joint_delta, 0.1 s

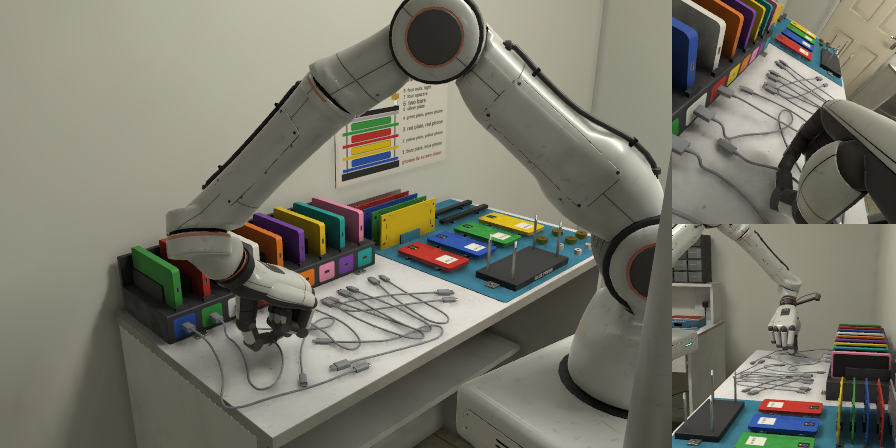R joints -44 40 95 -59 84 126, 536 266 18, 12 -1 -99, 8 -100 2, 0, tips 25 58 154, 27 72 156, 9 64 89, -14 61 80, -31 59 72. Torso joints 518. Base. Camera -317 684 572, 79 -51 -34, -55 -84 -2

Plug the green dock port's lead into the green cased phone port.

R501516495510493499501t504527483i506474481m500500500r500500500l501500500 B500500500
